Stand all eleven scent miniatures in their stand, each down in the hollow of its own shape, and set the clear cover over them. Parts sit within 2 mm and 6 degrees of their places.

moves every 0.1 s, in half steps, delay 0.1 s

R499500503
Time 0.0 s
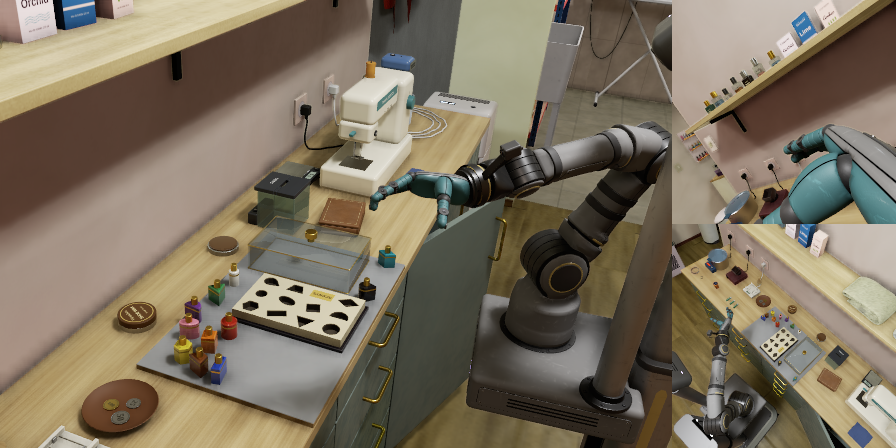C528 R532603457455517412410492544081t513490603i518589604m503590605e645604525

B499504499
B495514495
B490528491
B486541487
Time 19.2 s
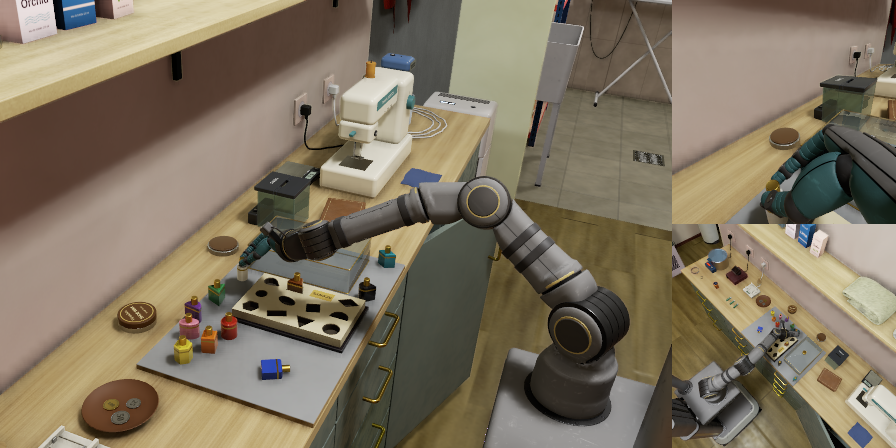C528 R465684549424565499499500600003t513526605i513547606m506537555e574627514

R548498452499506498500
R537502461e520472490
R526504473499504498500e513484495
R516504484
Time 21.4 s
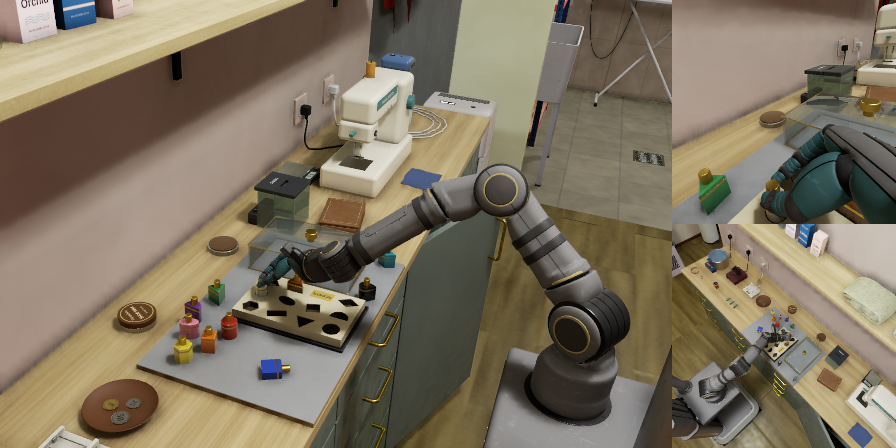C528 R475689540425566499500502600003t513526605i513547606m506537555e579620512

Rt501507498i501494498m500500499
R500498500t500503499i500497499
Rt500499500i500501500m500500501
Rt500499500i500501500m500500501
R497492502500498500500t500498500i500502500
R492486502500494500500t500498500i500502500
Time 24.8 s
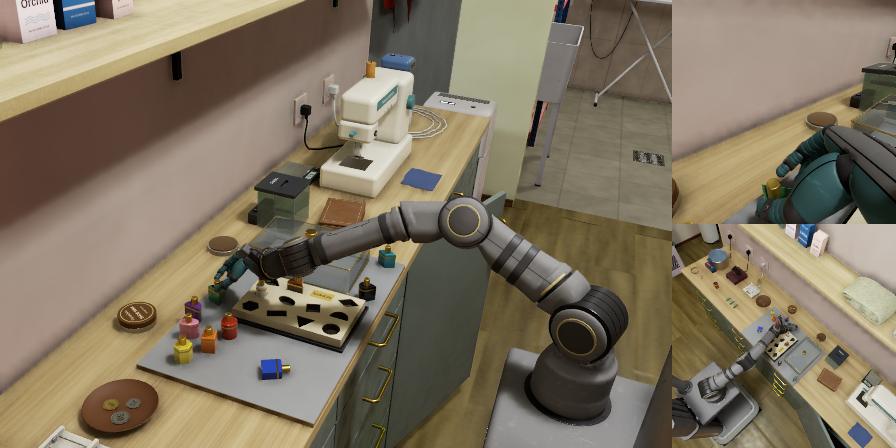C528 R452692540427567488484500599016t513520605i513559606m505536562e566636512

Rt500505500i501492500
Rt500504500i501493500
Rt500505500i501492500
Rt500505500
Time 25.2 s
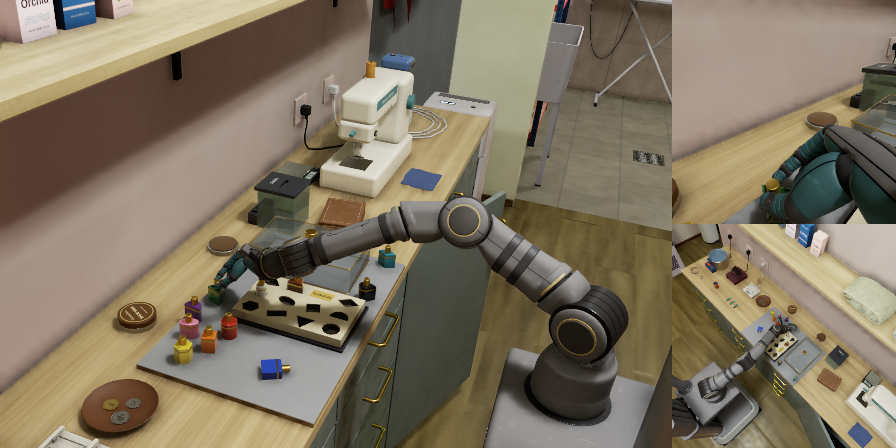C528 R452692540427567488484500599005t513525605i513550606m505536562e566636512

Rt500504499i501494498
Rt500507497i501491496m501500498
Rm501500497
R500498500t501510497i502490497
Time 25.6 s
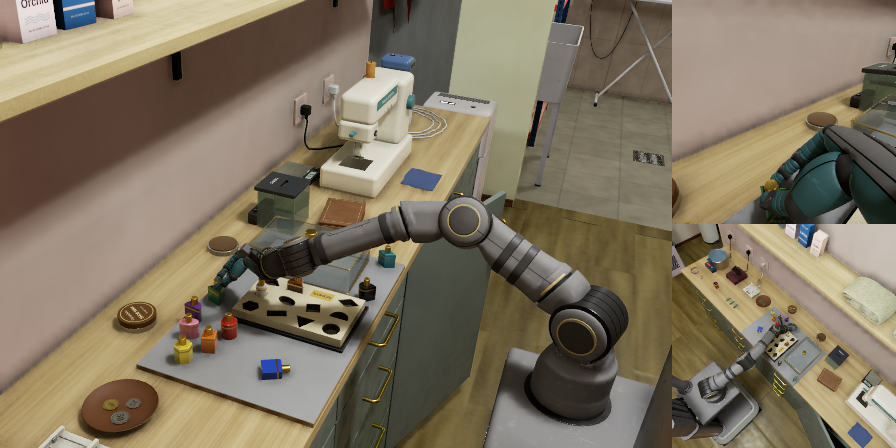C528 R452692540427567488484500599004t513526605i514547606m505537562e566636512

R502488499500506500500m500500497
R505478497500512500500
R516464488500520500500
R533456478500526500500t501509498m500500497
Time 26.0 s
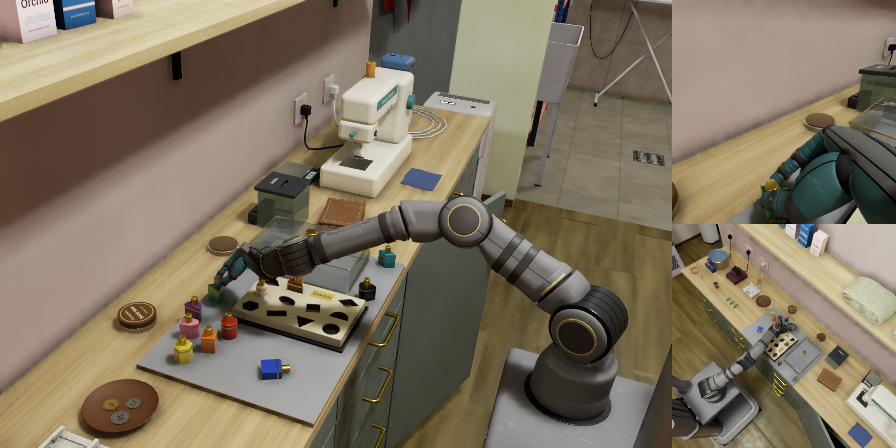C528 R452691539427567490487500599003t513526604i514547606m506537558e566635511

R557456463500532500500
R581462452500536500500e531434474
R599474443502538499500
R611482440502540499500
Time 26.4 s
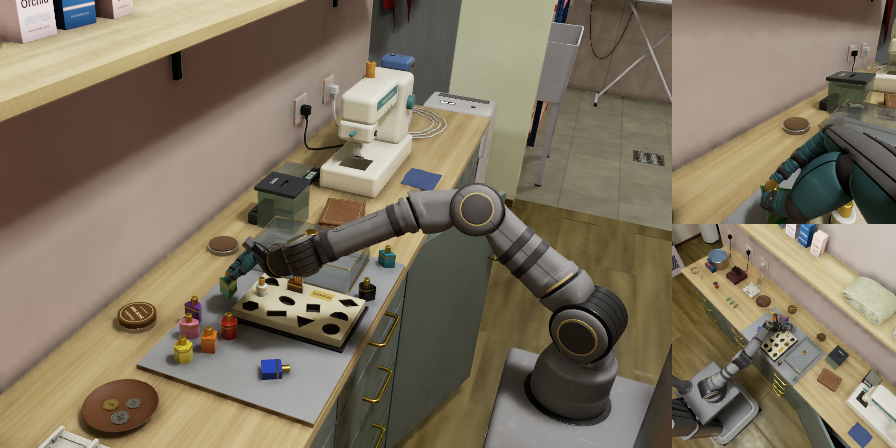C528 R461684534426567503504501600003t513526605i515547606m506537555e569626507

R616492440500540500500
R615498443500540500500i500490497m500501499
R606504451499540498500
R592506459499540498500
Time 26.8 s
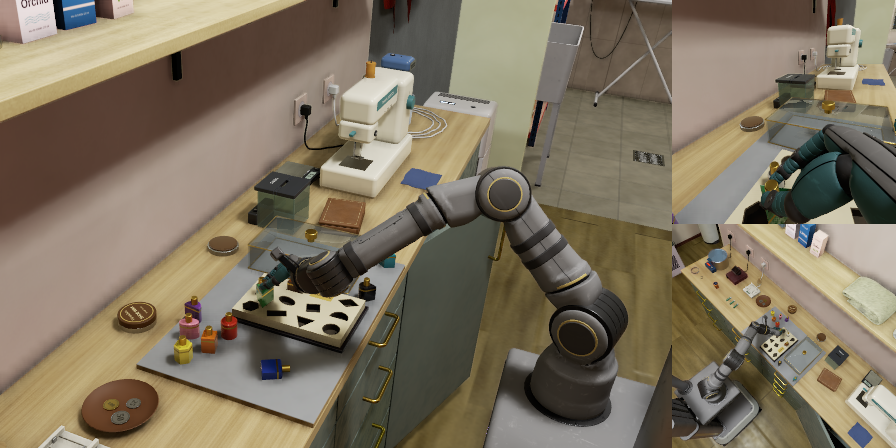C528 R480682524428566520527500596003t513526605i514547606m506537555e576615501

R574508467499536498500
R557510475501530497500
R538512482499520498500
R524510490499514498500
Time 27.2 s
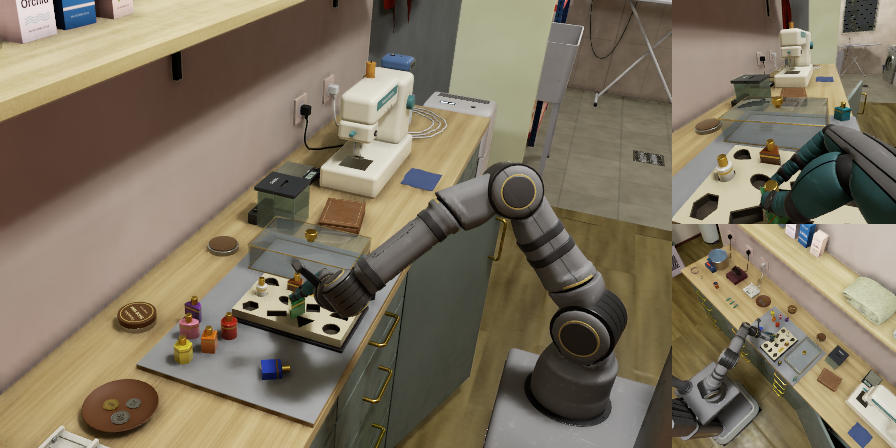C528 R495683518434567535547500588004t513526605i513547606m506538554e578612497

R511506496
hold
hold
hold
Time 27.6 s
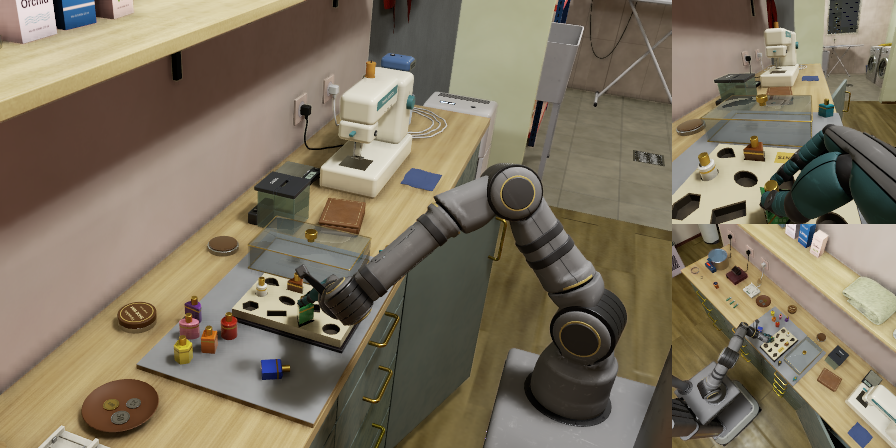C528 R498684517437567539553500585004t513526605i513547606m506538554e577612496

R501502502501500502500
R502506503505500504500
R502510503
R502512503504500502500
R502514503
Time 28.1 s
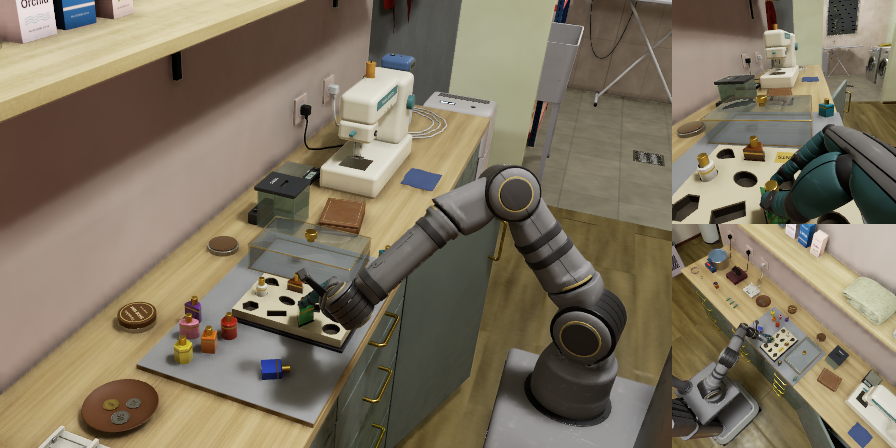C528 R498685517436565540553499585004t513526605i513547606m506538554e577613496

R501514502
R500514500
R500514500
R501514502
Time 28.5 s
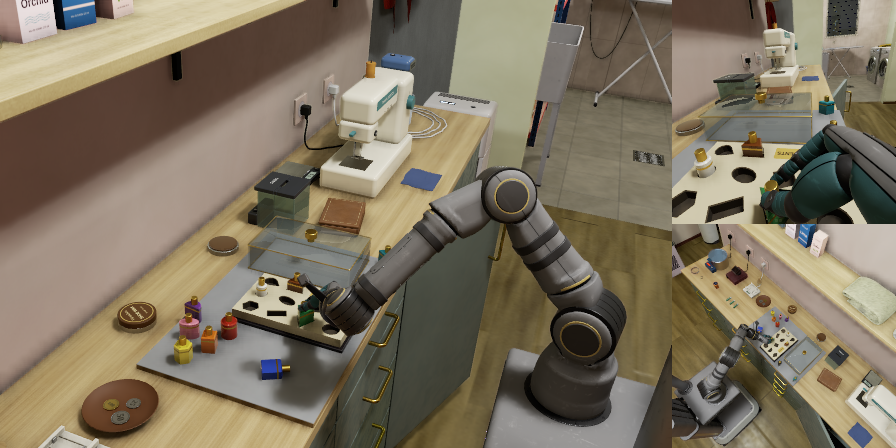C528 R498688517436565541553499585004t513526605i513547606m506538554e575614496

R501510502
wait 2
Rt501509498i501492497
R501500502t501504499i501496499
Rt500499500i500501500
R498498501
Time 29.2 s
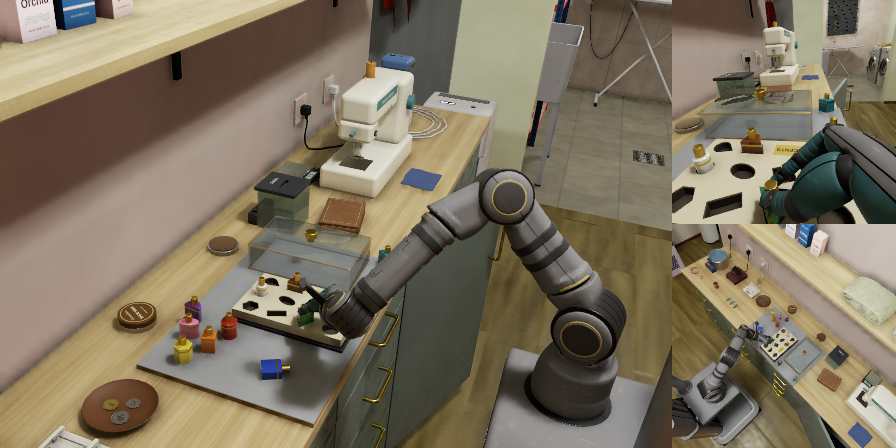C528 R498689517436565540552499585004t514526605i513547607m506538554e575614496

R493494500500496500500t500498500i500501500
R485490498499494498500t500498500i500502500
R466486494497490499500t500496500i500504500
R447484490496488498500t500492500i499511499m500500502
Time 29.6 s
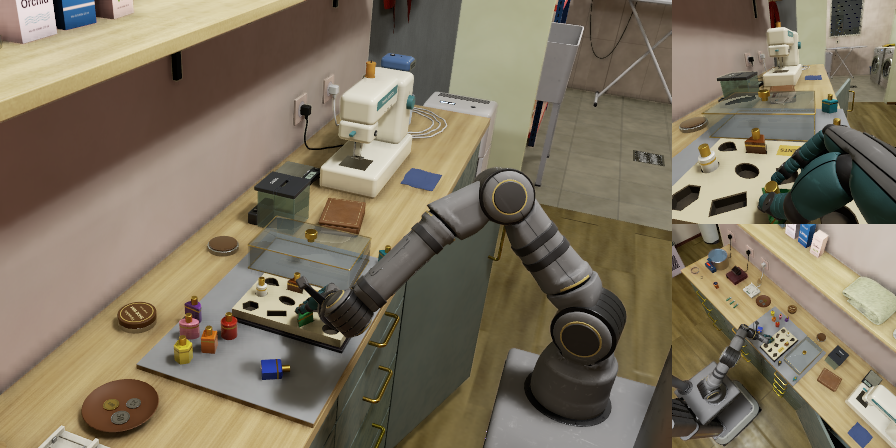C528 R497688517435565539551499586008t513523605i513549607m506538554e575614496

R424484485498484497500m500498504e473526505
R410486482497482495500t499497500m500498504e463538504
R407492481497482495500t500502500m500500502
R413494480497482495500m500500502
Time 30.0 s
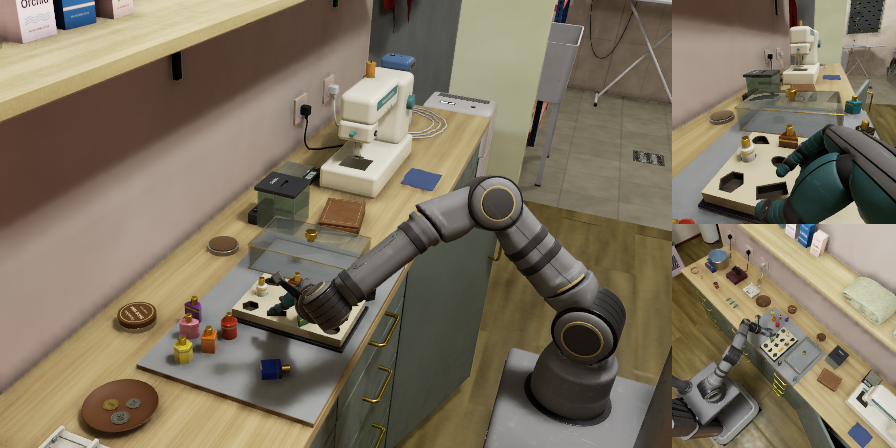C528 R483686514434568532542499591018t513517605i513559606m506536558e571618497

R429498482498484497500
R444500485498486497500i500499500m500500502
R462502488499490498500m500500502
R477502493500492500500
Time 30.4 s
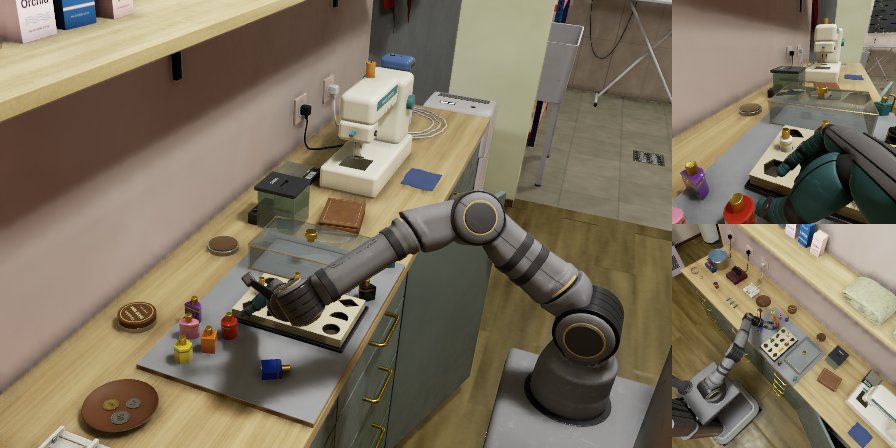C528 R471686510433570525534500594016t513519605i513560606m506536560e565625495

R489502497m500500502
R496500500
hold
hold
hold
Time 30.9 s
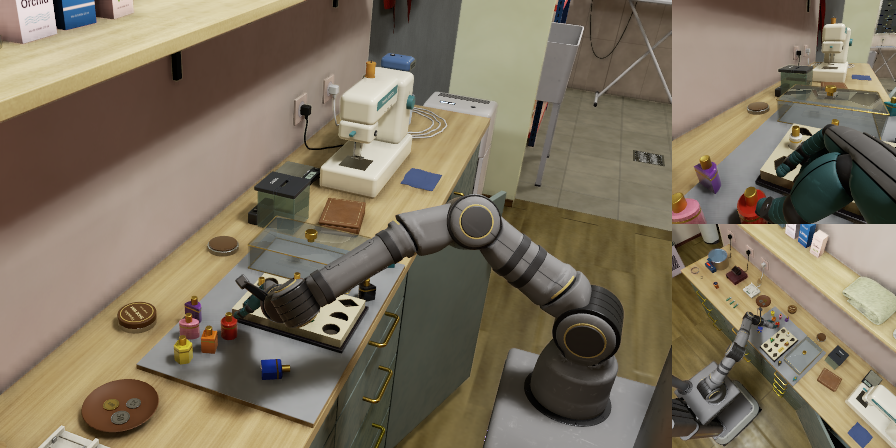C528 R469686509433570523532499595016t513520605i513559606m506536562e563627495

R491510505
R479518508
R471526510
R469526511
R476520510
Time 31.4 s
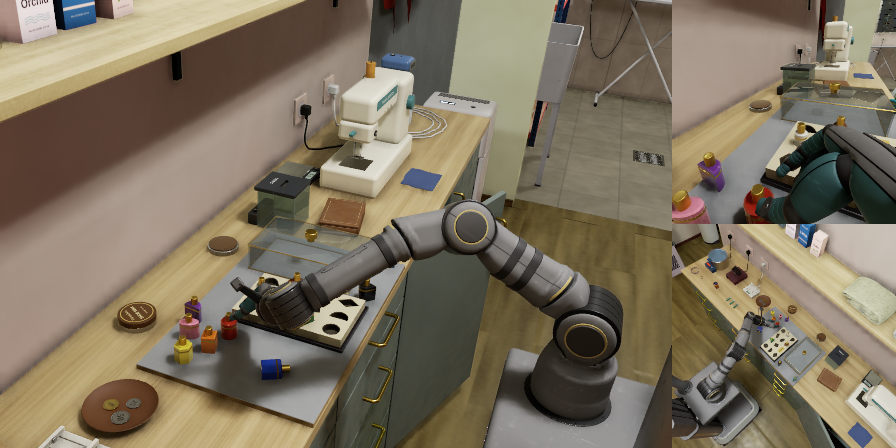C528 R466689510433570523532500595016t513520605i513559606m506536562e561630494

R484514508
hold
hold
hold
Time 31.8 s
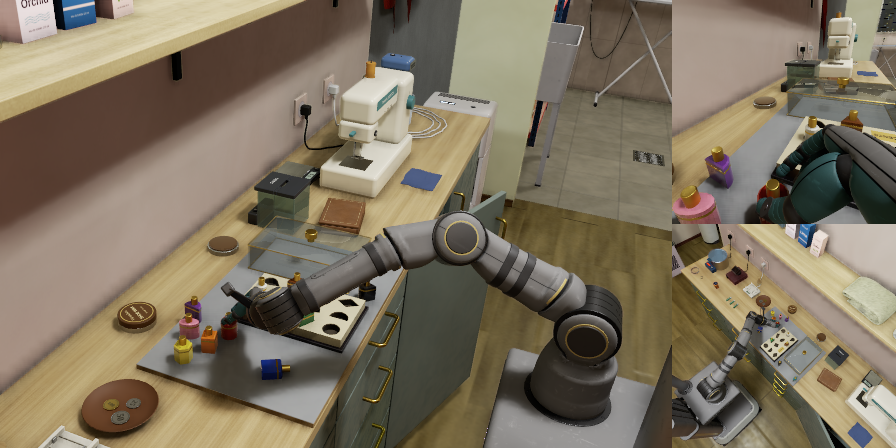C528 R462692512433570523532499595016t513520605i513559606m506536562e559634494

hold
R499498503t499507500i500494500
hold
Ri500493500
Rt500506500i501493500
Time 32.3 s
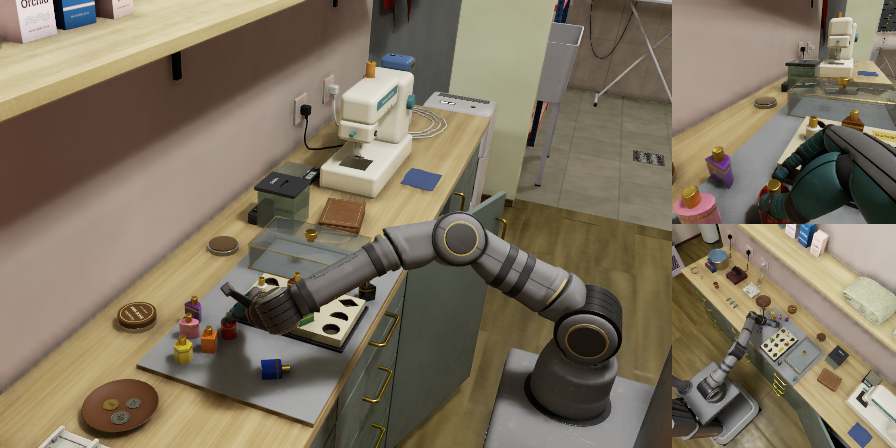C528 R462692512432570523532499595008t512525605i513554606m506536562e558634494

Rt500506500i501493500
Rt500506500i501493500
Rt501504498i501495498
R500500500t501508497i501491497m500500498
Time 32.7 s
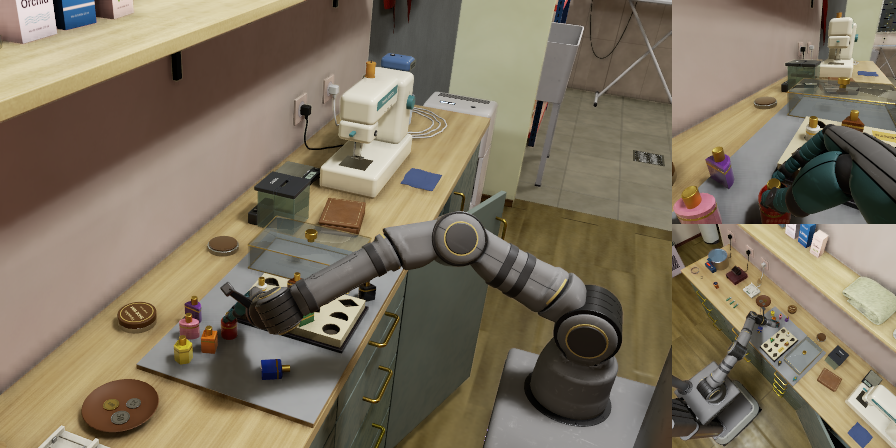C528 R462692512432570523532499595003t512528606i513550607m506536562e558634494

R500496500i501492496m500500497
R503484501t501509497i501493497
R508468502m500500497
R517454501
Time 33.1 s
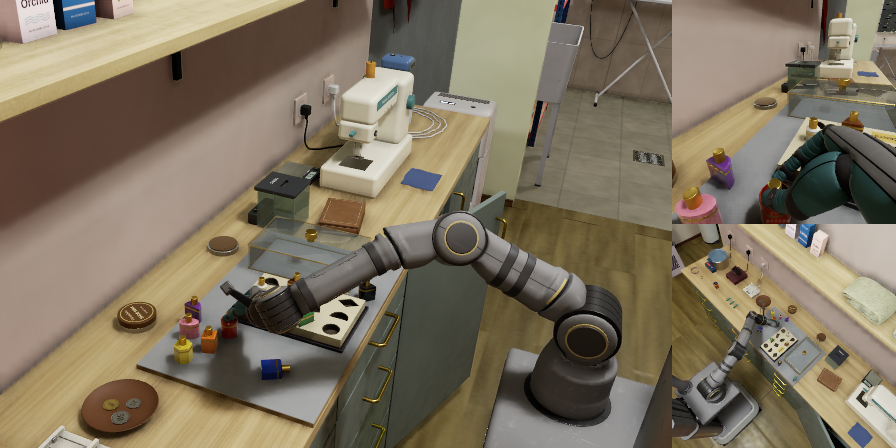C528 R462691512432570523532499595002t513528605i513549605m506536559e559634494

R533442501
R555434502497502499500t500507498m500500497
R581434503
R602442502
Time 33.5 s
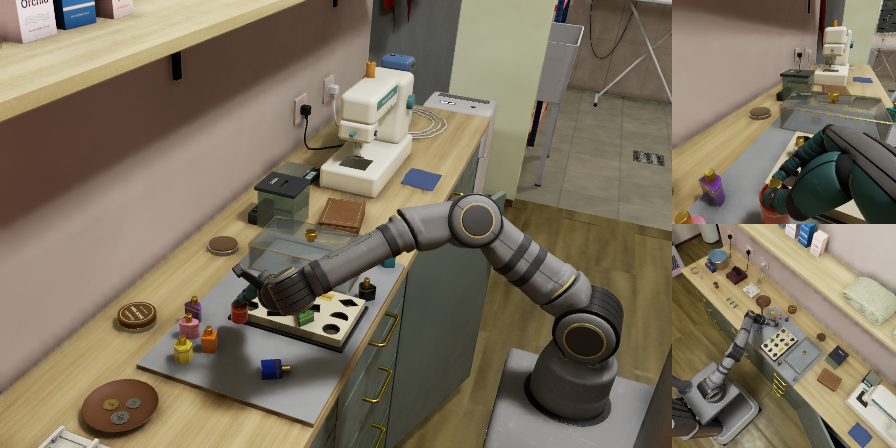C528 R469681512432570523532500595002t512529604i513550606m506536556e564626495

R616454503
R623468503t501507498m500501499
R625484502
R623500503
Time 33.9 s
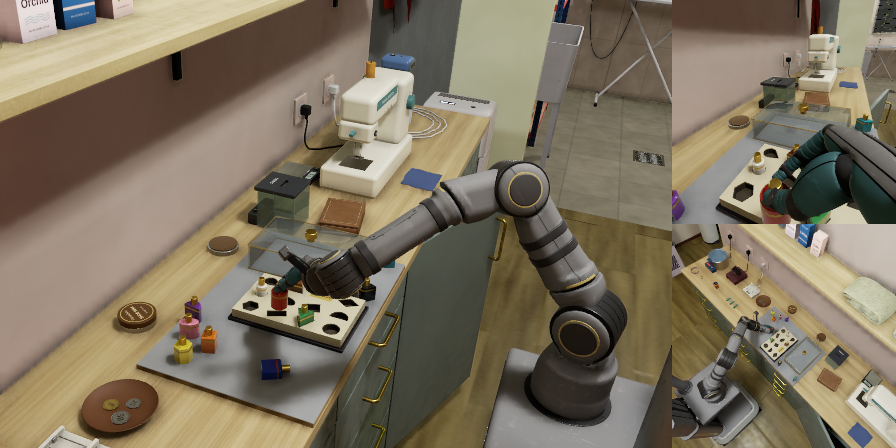C528 R488673512432570523532501595002t512529604i513549605m506537555e579610496

R611518503
R594534502501502497500
R568546501
R542550500e500500507
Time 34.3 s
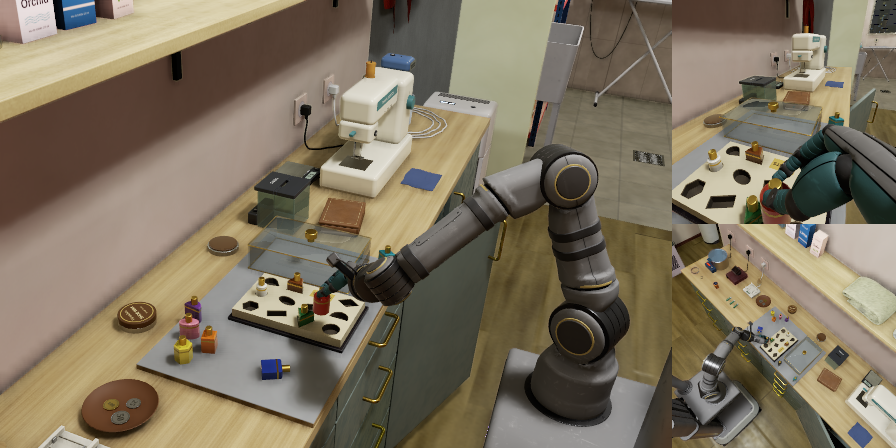C528 R507676512433570523532500595002t512529605i513549605m506537554e594601489

R522544501500502500500
R508532502
R503518501
R501508502
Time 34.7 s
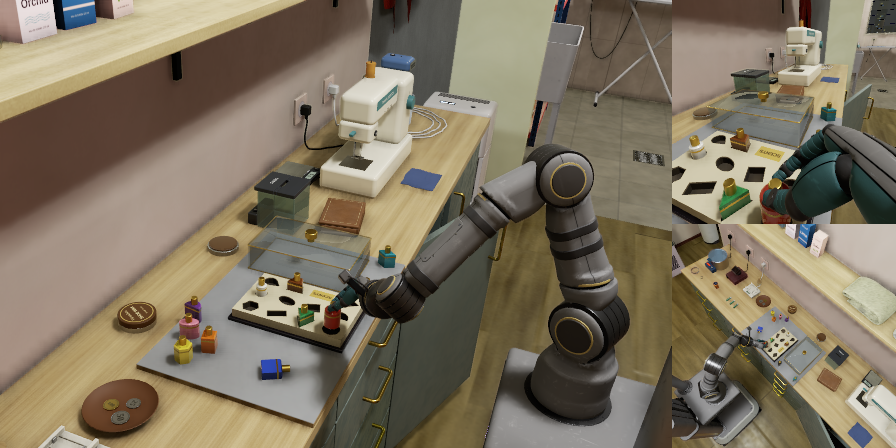C528 R511684512433570524533500594002t512529605i513549605m506537554e593602491

hold
hold
R498500501
hold
hold
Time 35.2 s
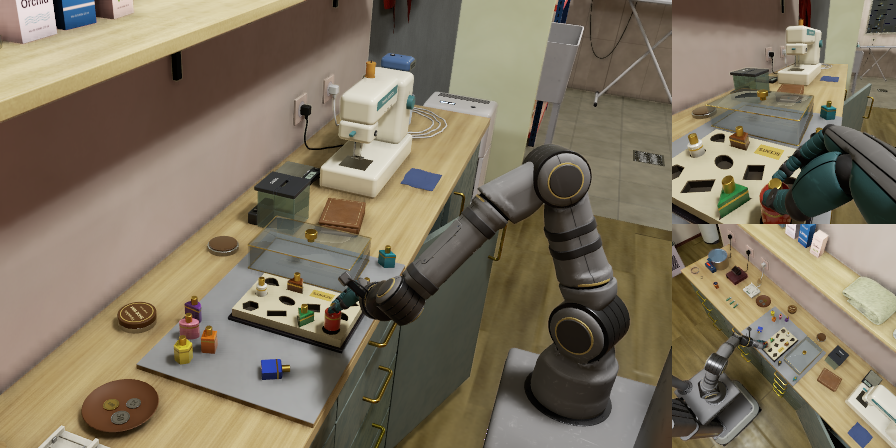C528 R511684512433570524533500594002t512529605i513549605m506537554e592602491

R498502501499498498500
R498504501497496499500
R498508501496496498500t502507498
R499510503497498499500
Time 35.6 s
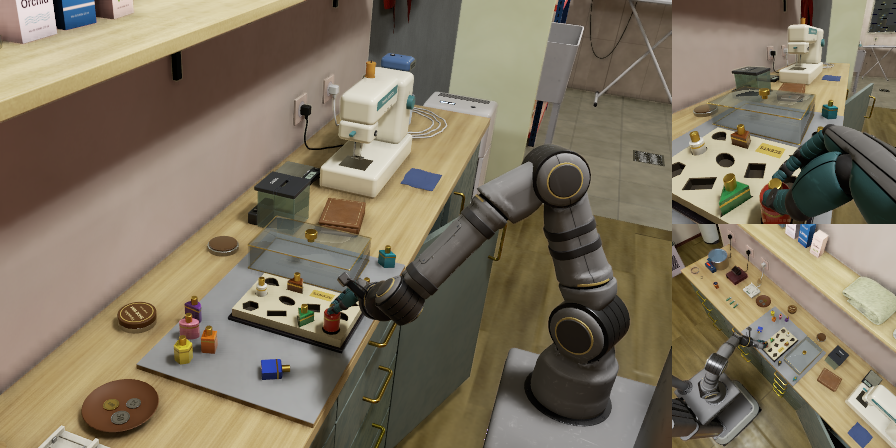C528 R511685512433571522532500595002t512529605i513549605m506537554e592602491

R499514503
R501514502
R500514500
R500512500
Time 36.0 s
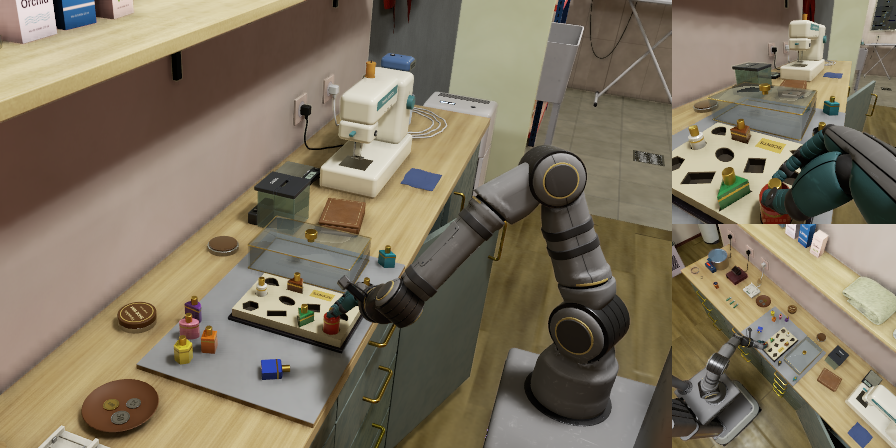C528 R511687512433571521531501595002t513529605i513549605m506537554e591603492

R498514501
R499510503
hold
hold
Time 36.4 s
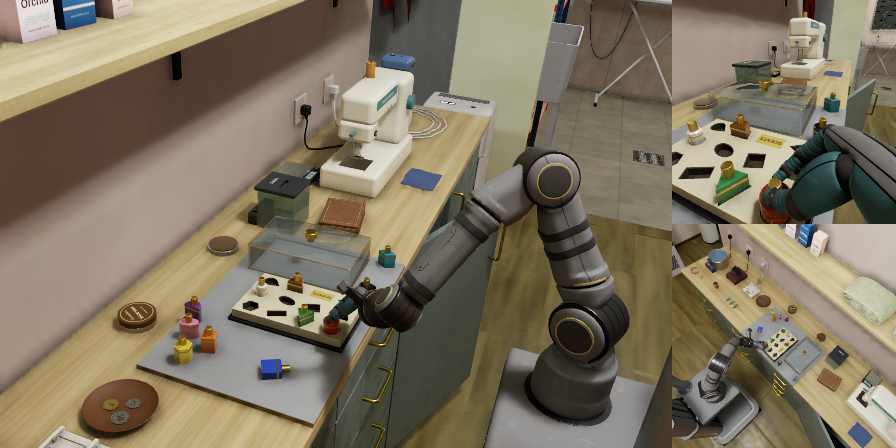C528 R511689512433571522532501595002t513528605i513549605m506537554e590604494

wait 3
Rt501505499i501495499
R500498500t500501500i500499500
Rt500499500i500501500
R498498501t500499500i500501500
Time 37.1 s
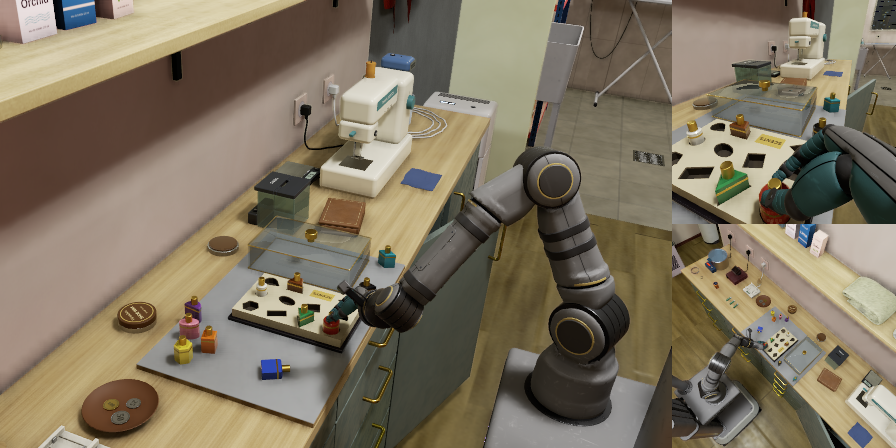C528 R511689512433571521532501595004t513528605i513550606m506537554e590604493

R495496499500494500500t500498500i500502500
R490492495500486500500t500497500i499502500
R478488487501476502500t500494500i499507500m500500502
R465488481501466502500t500494500i500507500m500501503
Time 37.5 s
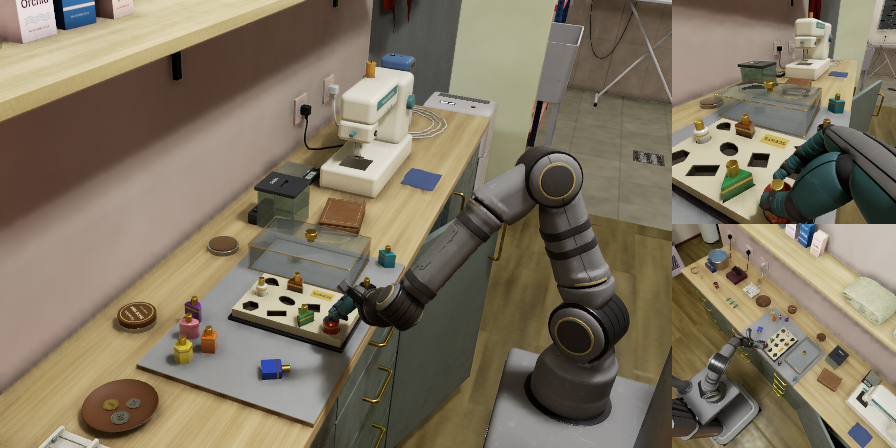C528 R510688511432571518527501596007t513525605i513553606m506537555e590603493

R449490473501460502500m500500504
R436490466501456502500m499501503
R424492462499452503500m499499504
R416494457499452503500
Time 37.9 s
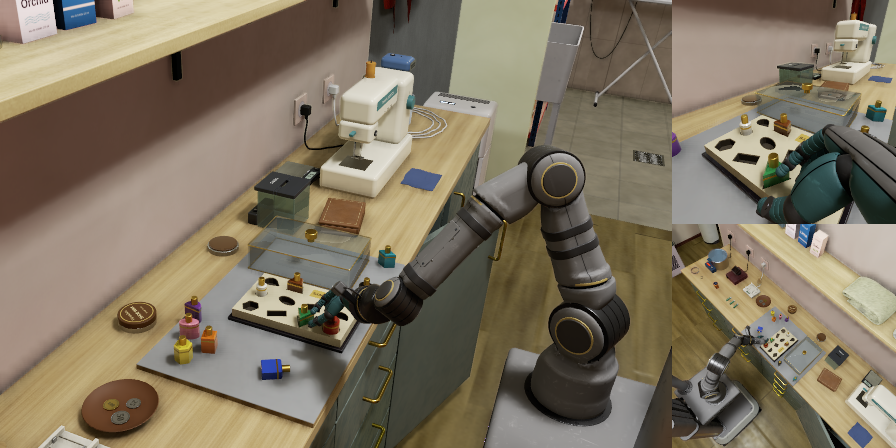C528 R500687505429570502503500600016t513520605i513559606m505538559e591603493

R412494457499452503500m500499503
R411496456499452503500
R412496457499452503500
R414498458499450503500e465534535
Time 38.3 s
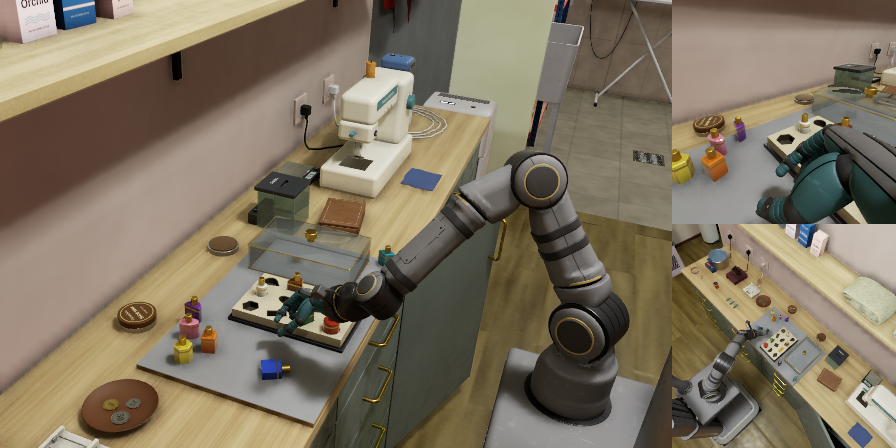C528 R485686497431569481474501597016t513520605i513559606m505536562e586606497

R422498463499450503500
R431500471499452503500
R444500477499458503500
R456502482499466503500
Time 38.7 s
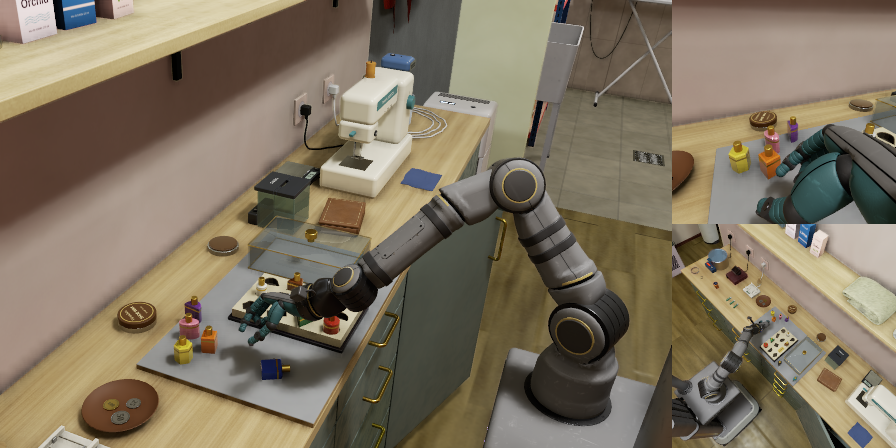C528 R472686490438569462448500585016t513520605i513559606m505536562e580612502

R470502485499476503500
R481502492498484501500
hold
hold
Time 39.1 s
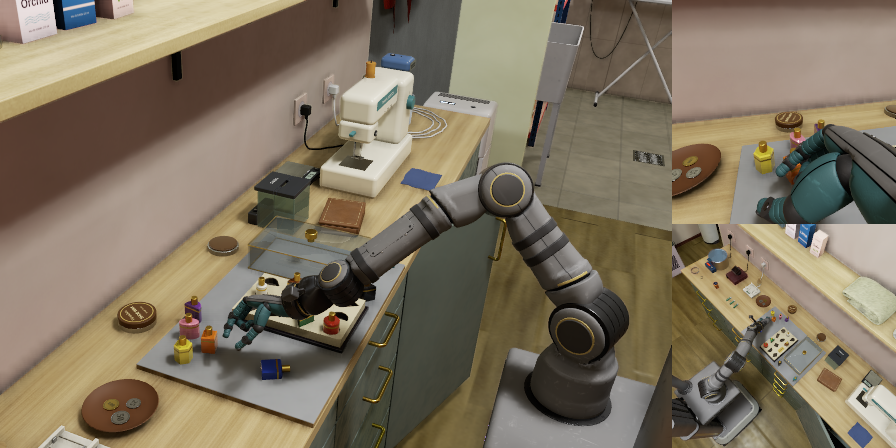C528 R467686487444568453436500577016t513520605i513559606m505536562e577616505

R498500501
hold
hold
R501490502
R505478504
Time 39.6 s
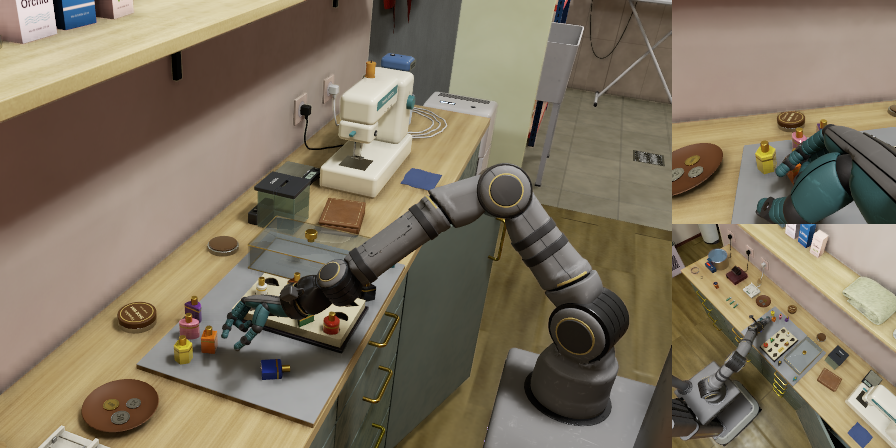C528 R467686487444568452435500576016t513520605i513559606m505537562e577616505

R518464510
R532458518
R542466524
R543478525
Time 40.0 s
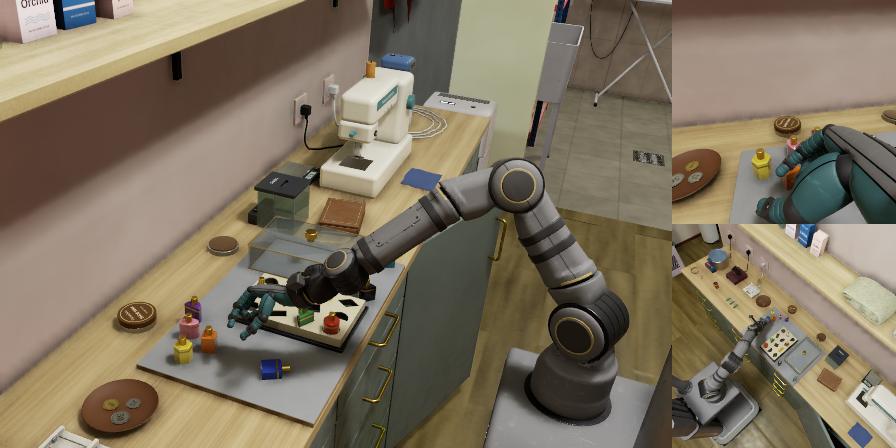C528 R470681489444568453435500576016t513520605i513559606m505537562e581612503

R534490522
R523496514
R511500507
hold
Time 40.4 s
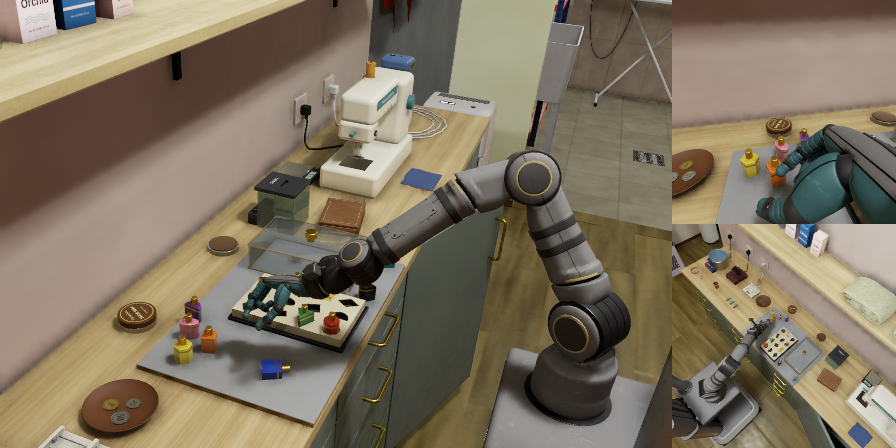C528 R476679492444568452435500576016t513520605i513559606m505537562e587609503

hold
hold
R508498498499506503500
R519496496498512504500
R538502494495522508500
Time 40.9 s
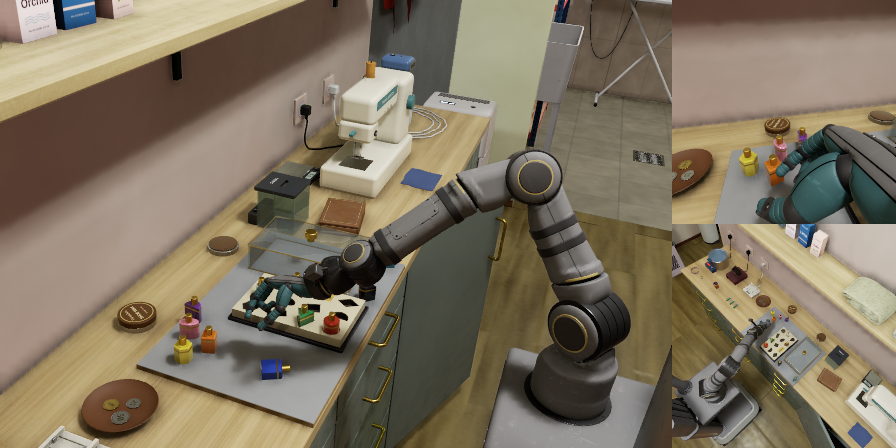C528 R476679492443567453437500577016t513520605i513559606m505537562e587609504

R555510490493530509500
R574524488493538511500e525490499
R585536486493542511500e514494496
R582548488494544513500
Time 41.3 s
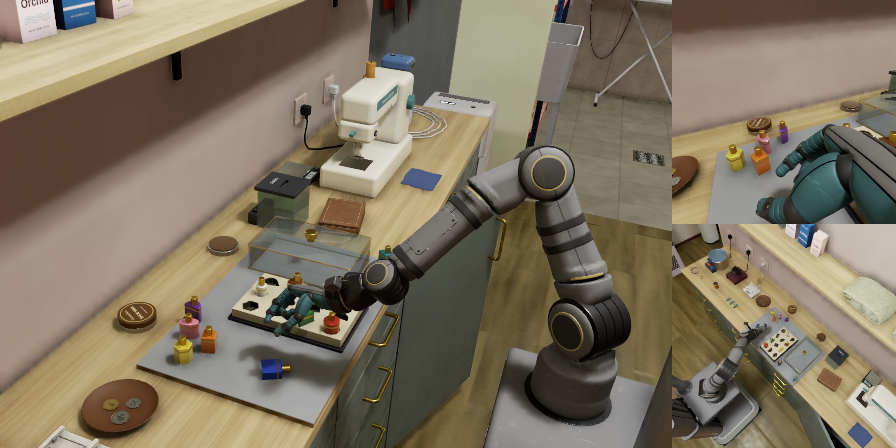C528 R486681490431562463452500588016t513520605i513559606m505537562e592607504

R568554489496544512500
R547554493496540512500
R529550494497534511500
R517540497500524507500
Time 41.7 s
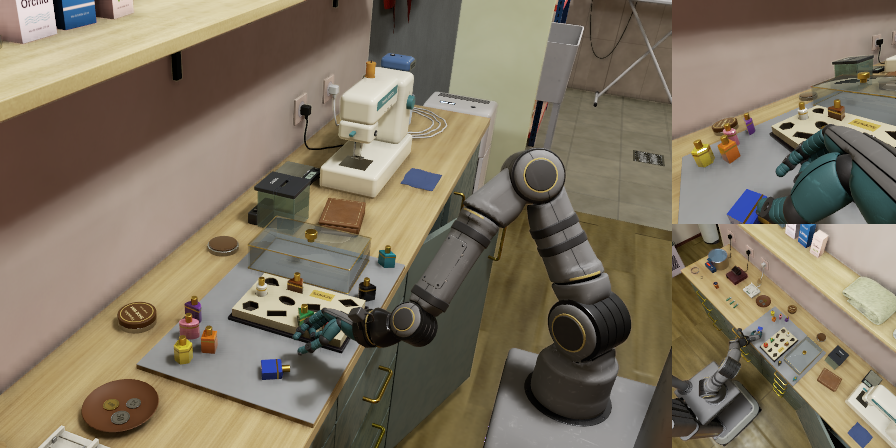C528 R497690489419556480476500597016t513520605i513559606m505537562e588609505

R508528498500514504500
R503514501501508502500
R501504502500504500500
hold
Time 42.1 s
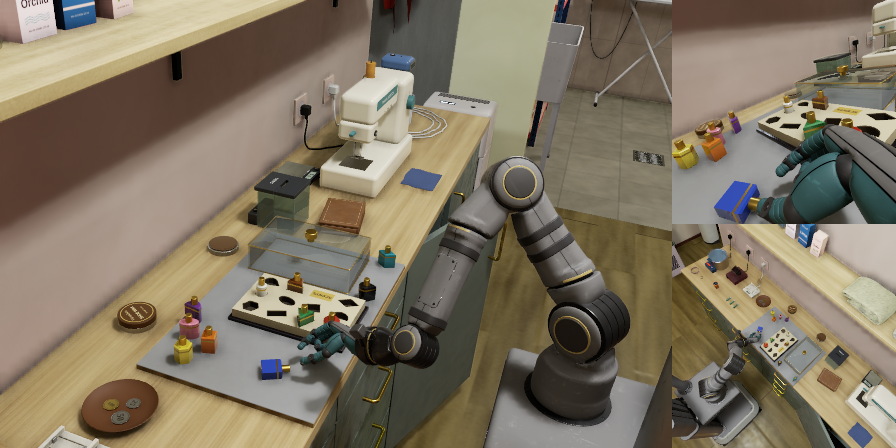C528 R498694489416553487485500599016t513520605i513559606m505537562e581614506

hold
hold
R494506501
R488512500
R480524498
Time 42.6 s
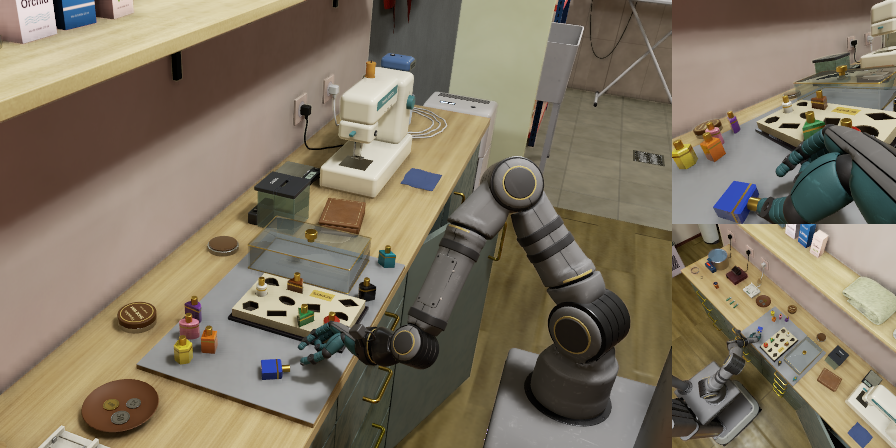C528 R498694489416553488485500599016t513520605i513559606m505537562e581614506

R475530497
R472532496
R475528497
R483520499
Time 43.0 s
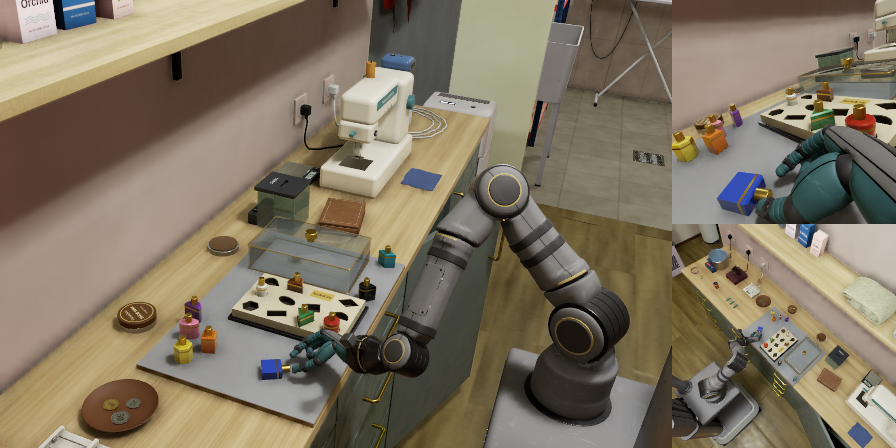C528 R494699488416553488485500599016t513520605i513559606m505537562e575619507

R490512499
R496506500
hold
hold
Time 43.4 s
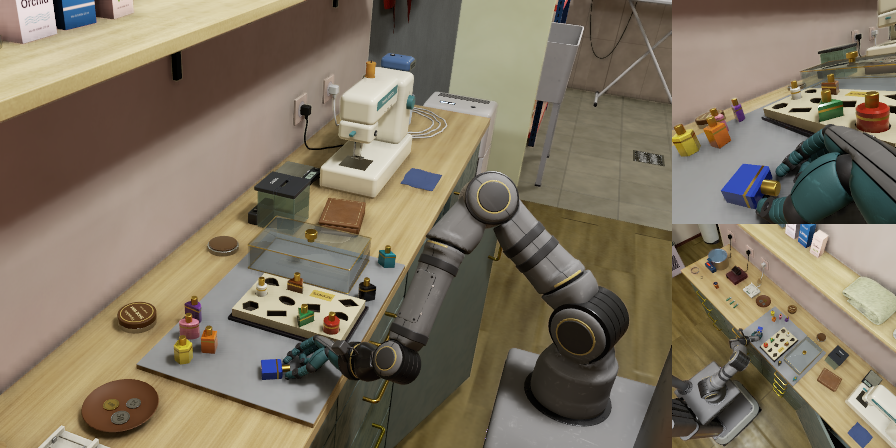C528 R492702488416553488485500599016t513520605i513559606m505537562e573622507

hold
Rt500500499
Rt500504499i500495499
Rt500506500i500493500
Rt500504500i500494500
Rt500503500i500495500
